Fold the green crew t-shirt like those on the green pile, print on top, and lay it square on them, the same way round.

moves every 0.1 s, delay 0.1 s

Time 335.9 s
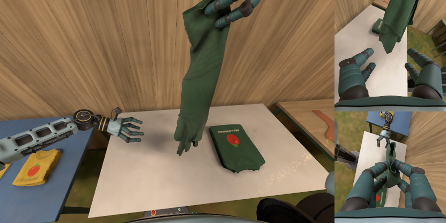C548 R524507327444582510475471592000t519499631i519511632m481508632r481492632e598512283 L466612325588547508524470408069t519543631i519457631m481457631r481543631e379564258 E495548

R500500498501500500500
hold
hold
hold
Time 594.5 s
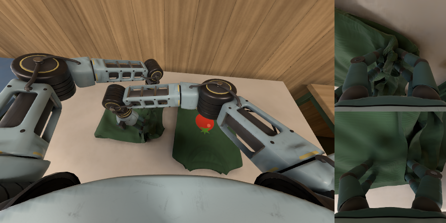C558 R459624309500600500598500480070t519457631i519543631m481543631r481458631e534562302 L476627346482598497597518517018t519517630i519483631m481481631r481517631e426547307 E500558

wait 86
R502498499501500504500 L501498500501501499500
R502498499502500508500 L502496500501503497500t500502501i500498500m500499500r500502500
R503497499502500511500 L503495500501505495500t500506501i500494501m500495500r500506500
R504497499502500511500 L504494500501506494500t500510500i500490500m500492500r500510500
R504497499502500512500 L504494500501506493500t500509500i500491500m500492500r500509500
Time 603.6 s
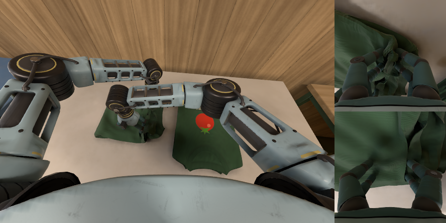C558 R459624309493600502598507480070t519457631i519543631m481543631r481458631e539563303 L477626346485599498598515515021t519519631i519481631m481479631r481519631e425547307 E500558

R504497498502500511500 L504494501501506493500m500495500
R505497498502500508500 L505495501501507494500
R506498498 L506495500501508494500
R507499498 L507494500500509495500
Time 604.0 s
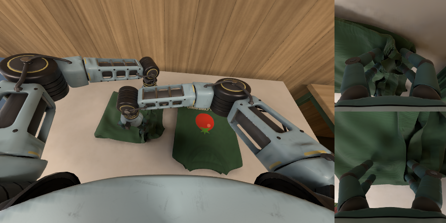C558 R460623309481598504596519480070t519457631i519543631m481543631r481458631e546564305 L478624346493600500599507508038t519527631i519473631m481472631r481527631e421547306 E500558

R508500498 L508494500500509495500
R508500498 L511495500500507496500
R509500499 L513497500500505497500
R509500499 L516498499500503499500
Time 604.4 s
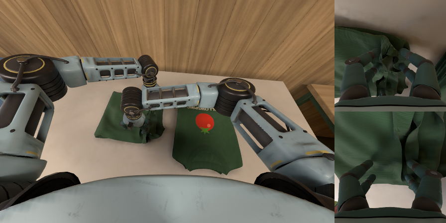C558 R462623309480598505596521480070t519457631i519543631m481543631r481458631e549564306 L481623347498600500600502498039t519527631i519472631m481472631r481528631e420547306 E500558

R509499499 L517499499500502500500
R508499498 L517500499500502500500
R508499498m500501500 L517500499
R508500498 L517500499500502500500
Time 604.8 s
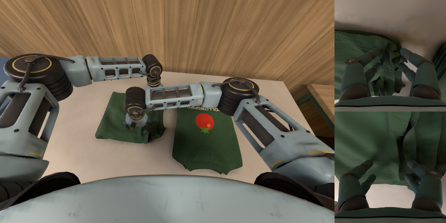C558 R464623309480598505596521480070t519457631i519543631m481542631r481458631e552564306 L486622347499600500600501495039t519527631i519472631m481472631r481528631e424547307 E500558

R508500498 L517500498
R509500498 L517501498
R509500499 L517501497
R508500499m500502500 L517502497
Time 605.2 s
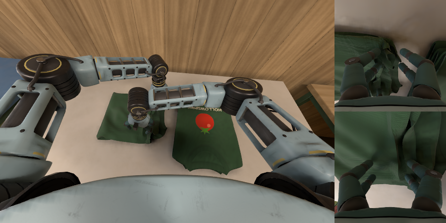C558 R467623308480598505596521480070t519457631i519543631m481542631r481458631e554564306 L491623347499600500600501493039t519527631i519472631m481472631r481528631e429548308 E500558

R508500499 L516502497
R508499498 L516503497
R508499498 L515503498
L511502498
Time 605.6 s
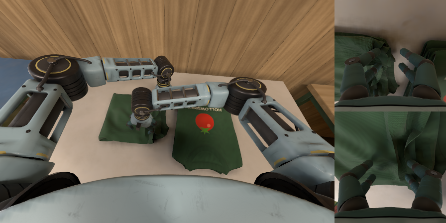C558 R470623308480598505596521480070t519457631i519543631m481543631r481458631e557564306 L497624346499600500600501493039t519527631i519472631m481472631r481528631e434549308 E500558

hold
R501500499
L501499499
hold
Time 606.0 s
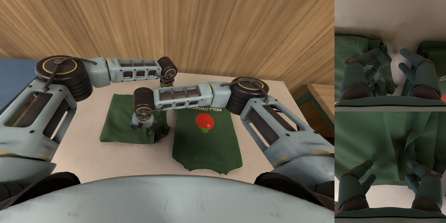C558 R471623308480598505596521480070t519457631i519543631m481543631r481458631e558564306 L499624346499600500600501493039t519527631i519472631m481472631r481528631e436549309 E500558

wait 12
Rm500502499
hold
hold
hold
Rm500501500
hold
hold
Rm500501501
hold
hold
hold
hold
Rm500501500
Rm500501500
Rt500499500i500501500r500498500 Lt500502500i500499500m500499500r500501500
R502496499t500493500i500508500m500509500r500492500 L499498499501499500500t500504500i500497500m500497500r500503500
R504491499m500510500 L498495499501498502500
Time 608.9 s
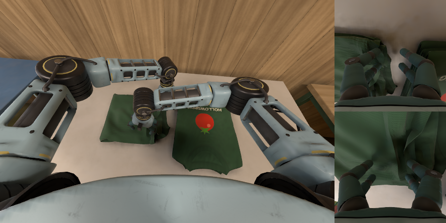C558 R471623308480598505596521480070t519456631i519543631m481544631r481457631e558564306 L499624346499600500600501493040t519528631i519472631m481472631r481528631e436549309 E500558

R505486499m500511499 L497492499501496503500
R506484499 L497490499500495504500
R508486499500499500500 L497491500500495504500r500501500
R512491499m500499500 L496494500500495503500
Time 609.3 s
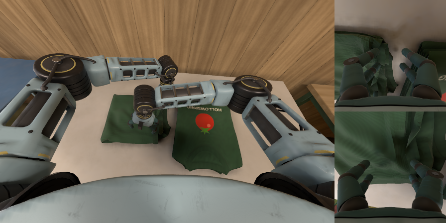C558 R472619308480598505596521480084t519450631i519550631m481553631r481450631e559562307 L499622346497600501600503496045t519531631i519470631m481470631r481530631e436548309 E500558

R515494499500498500500m500497500 L496497501500495503500
R517496498500497500500m500496500 L496499500500495503500
R517497498500497500500 L496499501500495504500
R517497498499497500500 L496499500500495504500
